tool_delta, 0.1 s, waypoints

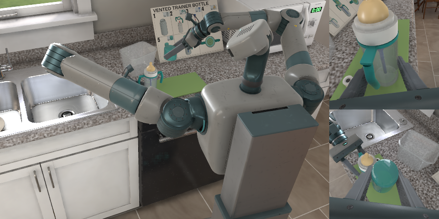R 47 781 1392, -68 70 21, 29 0 96, 53. L -33 961 1360, 67 50 55, 64 0 -77, 61. Base. Camera 1008, 2 62 78, 100 -3 0

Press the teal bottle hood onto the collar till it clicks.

R541455542509501491491 L500501500500500500490 B500500500
